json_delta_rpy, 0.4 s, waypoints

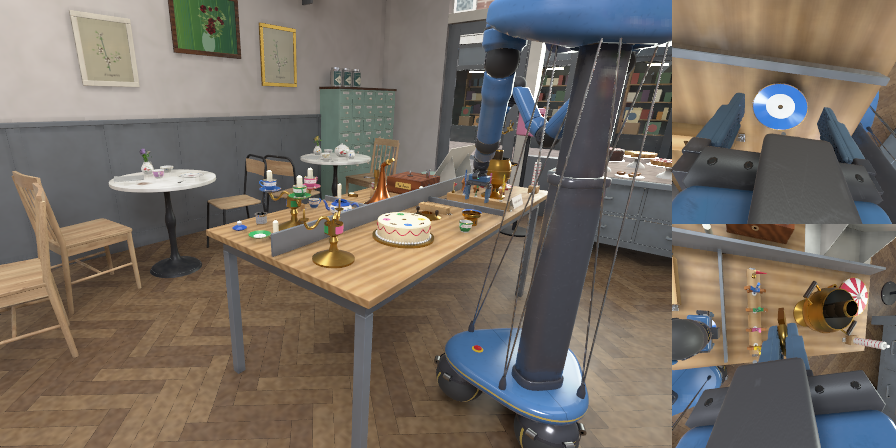R 661 -113 442, 52 9 -85, 72 -58 38, 11. L 549 -4 77, 0 0 -100, -79 -61 0, 94. Base. Camera -1256 945 555, 94 -11 -31, -12 -99 1

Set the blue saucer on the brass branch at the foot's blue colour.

{"right": {"position": {"x": 0.2, "y": 0.1, "z": 0.2}, "rotation": {"roll": -0.1, "pitch": 0.0, "yaw": 0.0}, "grip": 0.00}, "left": {"position": {"x": -1.1, "y": 2.0, "z": -60.2}}, "base": {"forward": 0.0, "left": -0.1, "turn_left": 0.0}}
